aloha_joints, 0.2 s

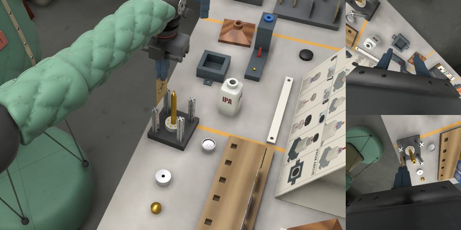R joints 123 32 -107 118 -65 85 -4, 609 -35 995, -1 -10 -99, 99 -11 0, 0. L joints 114 50 -92 117 -70 97 -86, 643 185 1041, 0 0 -100, -44 90 0, 56. Torso joints 481. Camera 886 -810 1873, -19 59 -78, 95 31 0
[1.981, 0.866, -1.606, 2.043, -1.218, 1.691, -1.495, 0.51, 2.155, 0.550, -1.866, 2.053, -1.133, 1.478, -0.070, 0.00, 0.481]

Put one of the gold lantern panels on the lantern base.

[1.981, 0.866, -1.606, 2.044, -1.218, 1.691, -1.495, 0.51, 2.151, 0.547, -1.867, 2.054, -1.138, 1.474, -0.066, 0.00, 0.481]
